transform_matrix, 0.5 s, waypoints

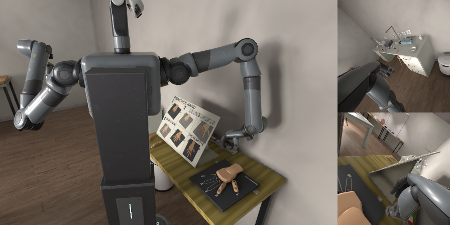R 83 -519 118, 5 6 -100, 73 68 8, 32, tips 17 22 124, 26 71 125, 6 71 124, -13 40 67. L 373 450 441, 0 0 -100, -100 0 0, 96, tips 17 13 122, 29 -106 123, 6 -107 125, -18 -107 121. Base. Camera -716 -105 716, 91 -9 -42, -10 -99 0
right matrix: -0.685 0.727 0.048 0.083 0.728 0.683 0.063 -0.519 0.014 0.078 -0.997 0.118; gripper: 0.032; thumb: 0.017 0.022 0.124; index: 0.026 0.071 0.125; middle: 0.006 0.071 0.124; ring: -0.013 0.040 0.067
left matrix: 0.000 -1.000 0.000 0.373 -1.000 0.000 0.000 0.450 0.000 0.000 -1.000 0.441; gripper: 0.096; thumb: 0.017 0.013 0.122; index: 0.029 -0.106 0.123; middle: 0.006 -0.107 0.125; ring: -0.018 -0.107 0.121
base: 0.000 0.000 0.000

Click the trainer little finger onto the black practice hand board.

right matrix: -0.370 0.929 -0.003 0.240 0.929 0.370 0.007 -0.542 0.007 -0.001 -1.000 0.154; gripper: 0.033; index: 0.025 0.071 0.125; middle: 0.006 0.071 0.125
left matrix: 0.000 -1.000 -0.001 0.374 -1.000 0.000 -0.001 0.450 0.001 0.001 -1.000 0.440
